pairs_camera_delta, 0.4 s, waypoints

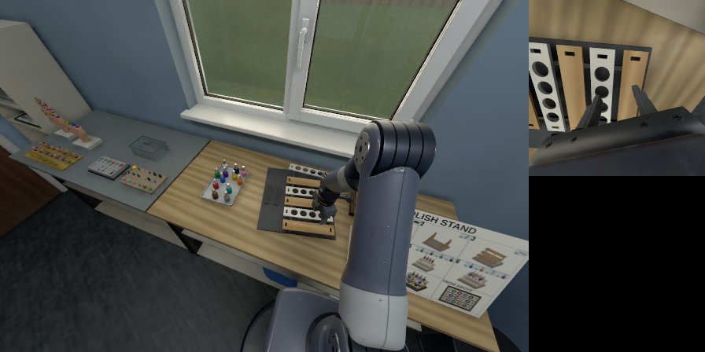R 237 170 824, 1 66 75, 23 73 -64, 55. Base. Camera 810, 0 -66 -75

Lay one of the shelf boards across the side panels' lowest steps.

position x=-74 y=+31 z=+1 rotation rx=-0.1 ry=+13.3 rz=+16.1 | base forward=+0 left=+0 turn_left=+0.0
